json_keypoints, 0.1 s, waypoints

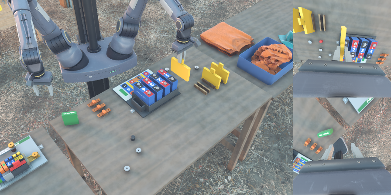R 372 -331 217, 0 0 -100, -34 -94 0, 57. L 424 378 264, 1 1 -100, 34 -94 -1, 11. Base. Camera 1471 -210 1213, -65 24 -72, 35 94 0
{"right": {"points": [371.3, -330.0, 336.6, 384.7, -294.4, 216.5, 358.5, -366.6, 216.7]}, "left": {"points": [422.9, 377.4, 383.6, 429.0, 363.7, 263.6, 418.4, 393.0, 263.7]}, "base": [0.0, 0.0, 0.000]}

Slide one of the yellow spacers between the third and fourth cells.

{"right": {"points": [371.9, -328.8, 337.7, 385.0, -293.5, 217.4, 358.3, -365.6, 217.9]}, "left": {"points": [417.1, 274.6, 393.6, 420.1, 264.8, 273.7, 413.3, 283.6, 273.6]}, "base": [0.0, 0.1, -0.001]}
